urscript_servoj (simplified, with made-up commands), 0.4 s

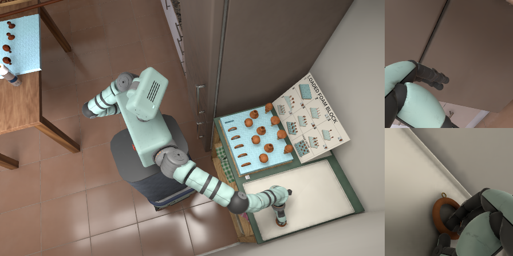R joints 62 74 -96 64 -133 76 -80, 437 -628 831, 0 0 -100, -20 -98 0, 1, tips 15 29 90, 16 47 91, 5 37 60. L joints -57 17 0 109 6 0 -6, 83 383 692, 17 29 -94, -98 8 -16, 81, tips 13 10 103, 18 -89 104, 3 -90 105. Torso joints 285. Base. Camera 22 -555 2216, 15 39 -91, 90 -43 -3
right: servoj([1.0858, 1.2920, -1.6819, 1.1173, -2.3142, 1.3254, -1.4009])
right: rq_move(253)
right: set_thumb([0.015, 0.029, 0.090])
right: set_index([0.016, 0.047, 0.091])
right: set_middle([0.005, 0.037, 0.060])
left: servoj([-1.0013, 0.3028, 0.0017, 1.9052, 0.1016, -0.0070, -0.0969])
left: rq_move(0)
left: set_thumb([0.013, 0.010, 0.103])
left: set_index([0.018, -0.089, 0.104])
left: set_middle([0.003, -0.090, 0.105])
set_torso([0.285])
set_base([0.000, 0.000, 0.0000])

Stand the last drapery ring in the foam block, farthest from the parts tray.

right: servoj([1.1119, 1.3238, -1.6861, 1.1531, -2.3185, 1.3503, -1.4154])
right: rq_move(255)
right: set_thumb([0.015, 0.032, 0.089])
right: set_index([0.016, 0.044, 0.091])
right: set_middle([0.005, 0.037, 0.057])
